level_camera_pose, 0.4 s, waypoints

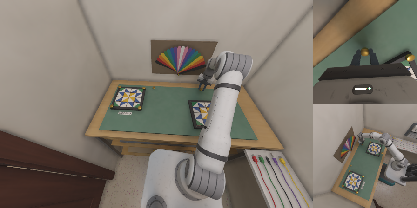R 385 614 656, 0 100 0, 83 0 -56, 25. Base. Camera 672, 0 78 62, 100 0 0
R596654414500600500583500444025 B500500500

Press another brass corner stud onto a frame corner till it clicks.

R577648393500600500583500444000
